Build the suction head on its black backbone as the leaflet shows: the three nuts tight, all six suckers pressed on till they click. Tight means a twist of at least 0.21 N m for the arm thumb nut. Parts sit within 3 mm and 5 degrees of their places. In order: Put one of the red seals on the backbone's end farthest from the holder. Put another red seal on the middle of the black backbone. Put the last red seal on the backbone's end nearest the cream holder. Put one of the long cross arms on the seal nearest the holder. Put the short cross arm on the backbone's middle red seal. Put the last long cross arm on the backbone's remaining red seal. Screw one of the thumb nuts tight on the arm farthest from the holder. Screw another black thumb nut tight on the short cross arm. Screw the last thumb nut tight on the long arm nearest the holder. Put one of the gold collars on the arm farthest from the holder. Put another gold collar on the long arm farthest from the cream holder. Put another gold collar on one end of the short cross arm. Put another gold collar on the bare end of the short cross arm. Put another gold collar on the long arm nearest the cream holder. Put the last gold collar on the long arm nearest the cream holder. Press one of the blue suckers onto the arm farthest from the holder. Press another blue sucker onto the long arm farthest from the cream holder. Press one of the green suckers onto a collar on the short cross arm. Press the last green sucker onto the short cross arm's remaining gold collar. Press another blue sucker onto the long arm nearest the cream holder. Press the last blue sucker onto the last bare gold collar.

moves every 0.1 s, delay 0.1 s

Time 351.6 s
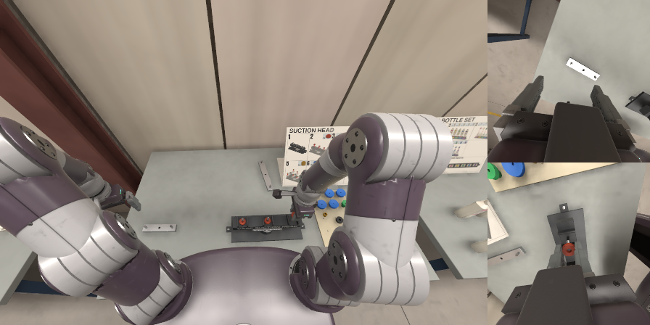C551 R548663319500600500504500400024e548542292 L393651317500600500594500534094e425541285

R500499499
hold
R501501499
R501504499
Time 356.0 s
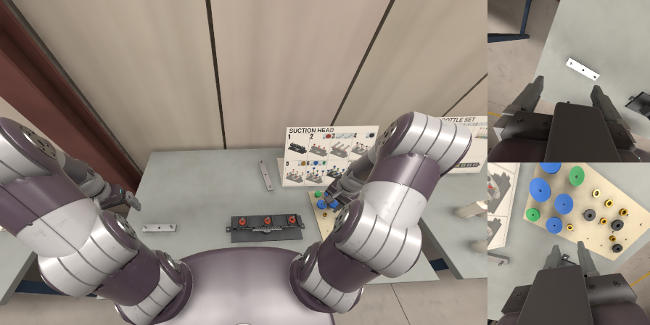C551 R594670333499600500572501431042e574553304 L392651317500600500594500534094e425541286

R550510513501476499500
R550510513501476499500
R550510513501476499500
R550510513500476499500
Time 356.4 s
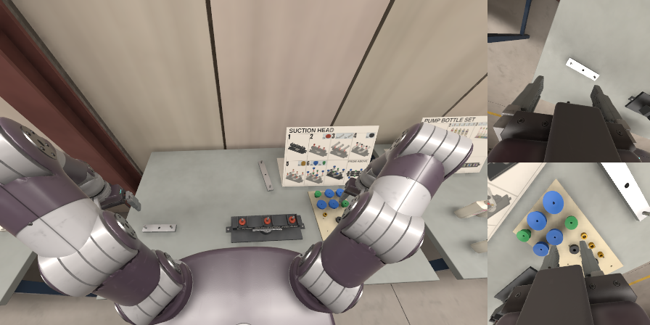C551 R615674339498600500592501460042e587562307 L392651317500600500594500534094e425541286

R550510513500477498500
R550510513501477498500
R549510513501476499500
R546511511501477499500
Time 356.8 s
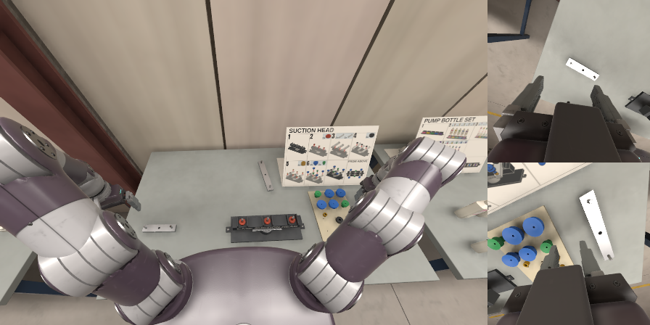C551 R636678346499600500600501494042e598576310 L392651317500600500594500534094e425541285

R540512510501480499500
R529512507501486499500
R515512503
R505509500
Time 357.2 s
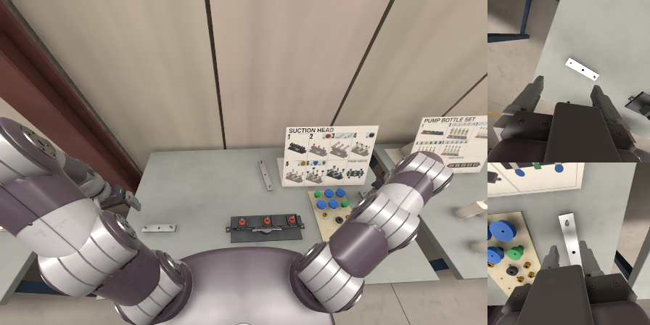C551 R648684349499600500599501514042e604588312 L392651317500600500594500534094e425541285

hold
R499500499500500499500
hold
hold
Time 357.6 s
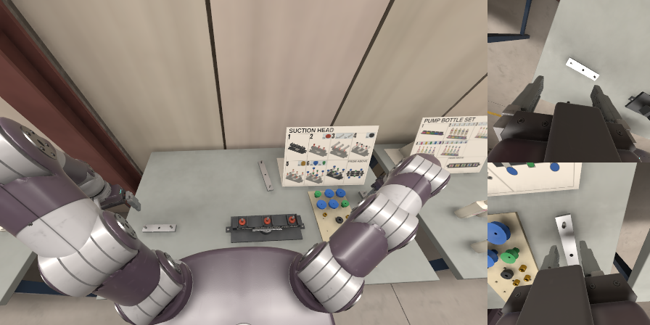C551 R648685349500600500599500514042e605589312 L392651317500600500594500534094e425541285

hold
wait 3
R499503499
R499509500500499500500
R499514501
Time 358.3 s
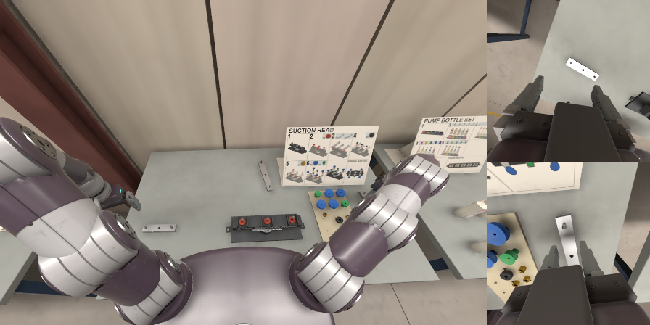C551 R648687349500600500599500515042e605591312 L392651317500600500594500534094e425541286

R499517501
R499515500
R499511499
R499505499
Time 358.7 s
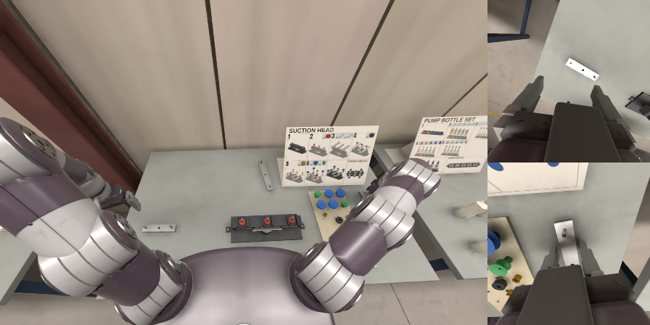C551 R648694350500600500599501515042e605596313 L392651317500600500594500534094e425541285

R500501499
hold
R499499499500500500478
hold
hold
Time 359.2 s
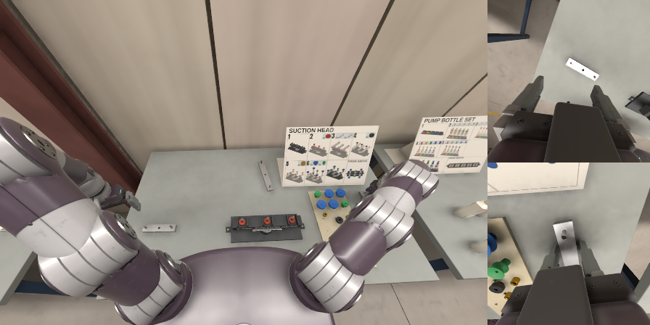C551 R648694350500600500599500515030e606596313 L392651317500600500594500534094e425541285

hold
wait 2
R500493499
R498486498
R490478497
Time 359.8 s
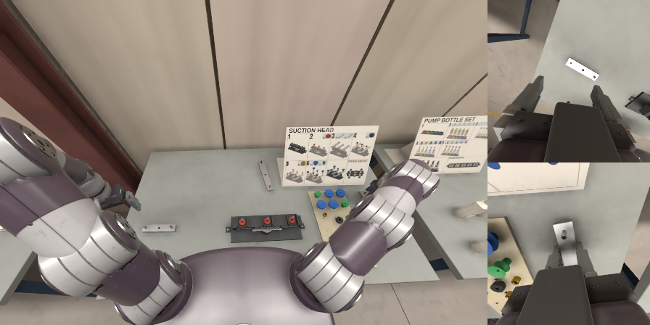C551 R647692350500600500599500515030e605594313 L392651317500600500594500534094e425541285

R479474495500501499500
R465475493
R454479490500501500500
R450482489500501501500
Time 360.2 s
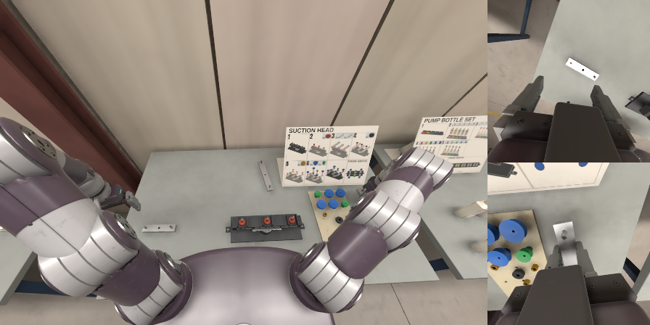C551 R634683347501600501599498514030e597578311 L392651317500600500594500534094e425541285

R449484489499501501500
R449485489499502501500
R449485489
R449485489499501501500
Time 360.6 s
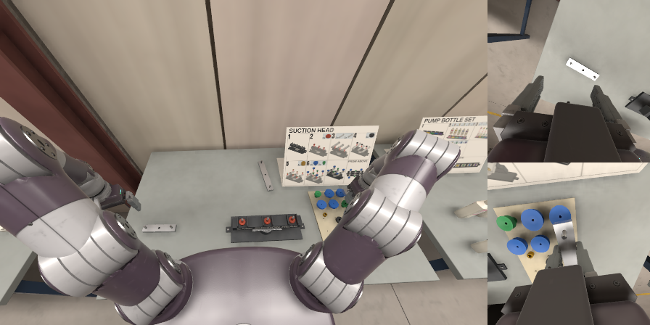C551 R613677343501600501599499511030e585564309 L392651317500600500594500534094e425541285

R449486489499501501500
R449486489499502501500
R449486489
R449486489500501501500
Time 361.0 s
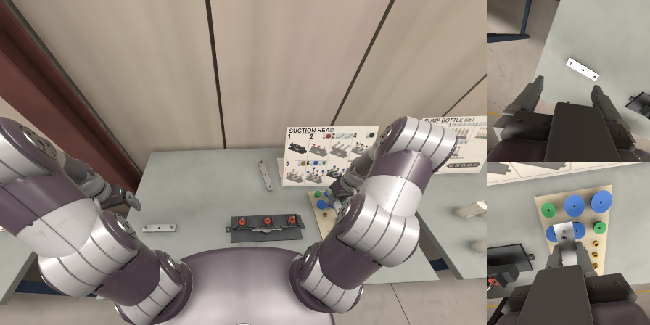C551 R591671338501600500600499509030e572555307 L392651317500600500594500534094e425541285

R450486489500501501500
R450486489499501501500
R450486489499502501500
R449486489
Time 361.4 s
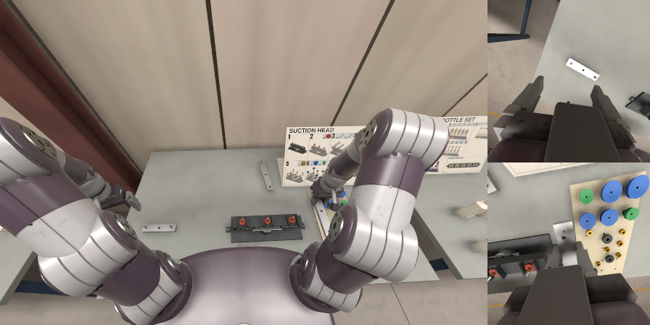C551 R570666334502600501600498506030e559548301 L393651317500600500594500534094e425541286

R450486489500501501500
R454488490500501501500
R461491491
R475498494
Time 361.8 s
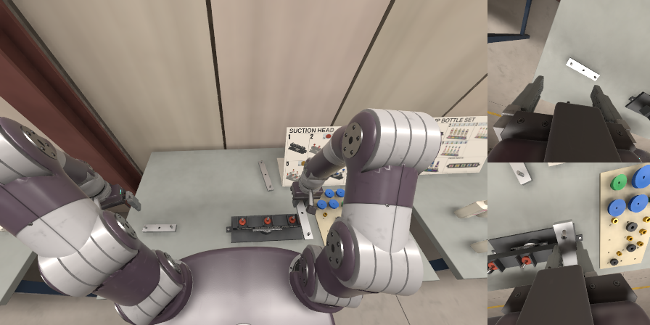C551 R551661330502600501600498505030e548544295 L393651317500600500594500534094e426541286

R489503498
R497504499
hold
R501499499
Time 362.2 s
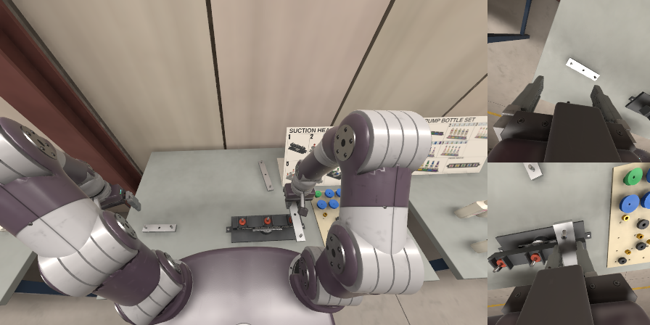C551 R548663329500600501600499505030e547544296 L393651317500600500594500534094e425541286

hold
hold
R500499499499501500500
R501500500
R501502500
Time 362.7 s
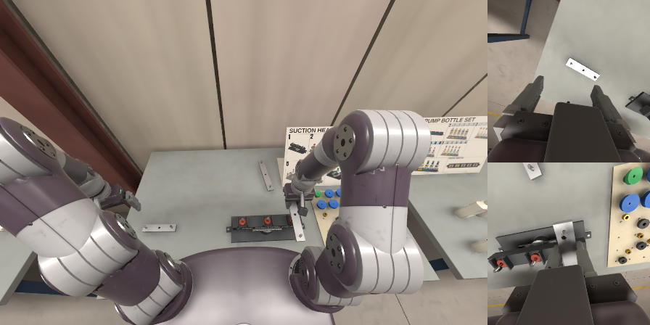C551 R548663329500600500600500504030e547544297 L393651317500600500594500534094e425541286

R501503499500500501500
R501503499
R501504500
R501504500
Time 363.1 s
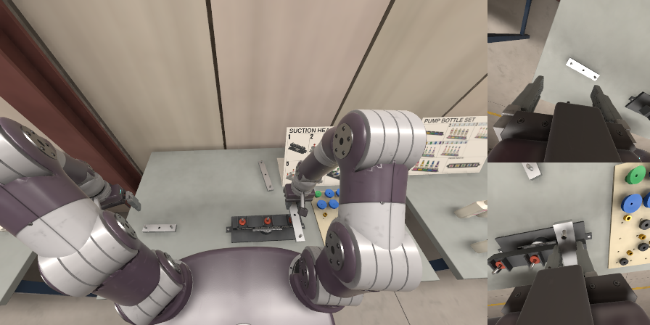C551 R548665330500600500600500504030e548546299 L393651317500600500594500534094e425541286

R501504499
R501504499
R500504499
R500504499
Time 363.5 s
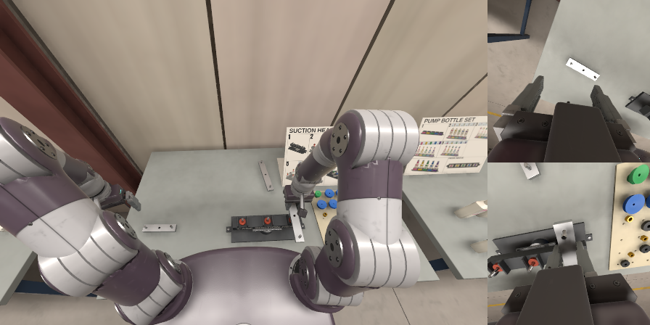C551 R548667330500600500600500504030e548547300 L393651317500600500594500534094e425541286

R500504499
R501504499
R501504499
R501504499
